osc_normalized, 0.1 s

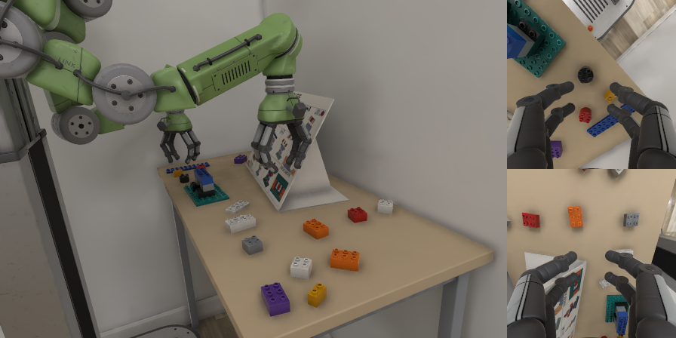R 419 -185 148, -2 1 -100, -100 -3 2, 39, tips 18 -28 146, 18 28 146, -18 28 147, -18 -28 147. L 277 274 76, 0 0 -100, -69 72 0, 50, tips 19 33 146, 18 -33 146, -18 -33 146, -18 33 146. Base. Camera 113 -812 363, 34 89 -31, 92 -38 -8

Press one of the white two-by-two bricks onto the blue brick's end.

[0.115, -0.050, -0.010, -0.004, 0.003, -0.014, 0.37, 0.000, 0.000, 0.000, 0.000, 0.000, 0.000, 0.000, 0.000, 0.000, 0.000, 0.000, 0.000, 0.002, 0.000, -0.001, 0.000, 0.000, 0.000, 0.20, 0.000, 0.000, 0.000, 0.000, 0.000, 0.000, 0.000, 0.000, 0.000, 0.000, 0.000, 0.000, 0.000, 0.000, 0.000]
